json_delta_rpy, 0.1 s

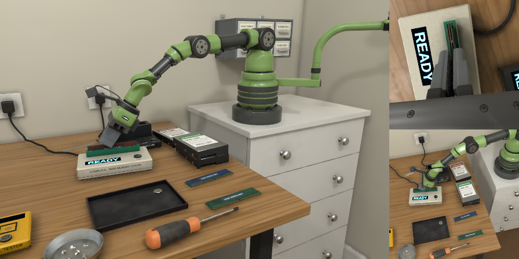R 398 -360 75, 34 -46 -82, -80 -59 0, 4. Camera 1043 106 332, -91 -30 -29, -31 95 -1

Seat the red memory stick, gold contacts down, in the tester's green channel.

{"arm": {"position": {"x": -0.5, "y": 0.9, "z": 9.0}, "grip": 0.19}}
